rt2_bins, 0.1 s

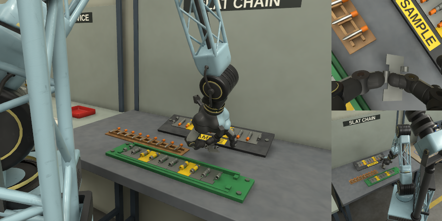R 390 -500 57, 50 -10 -86, 15 -97 19, 4, tips 0 -16 158, 30 94 176, 0 12 160, -30 94 176. Camera -375 -205 394, 95 -19 -26, -19 -98 2

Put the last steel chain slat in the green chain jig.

0 120 127 129 128 128 159 255 128 128 128 128 128 128 128 128 128 128 128 128
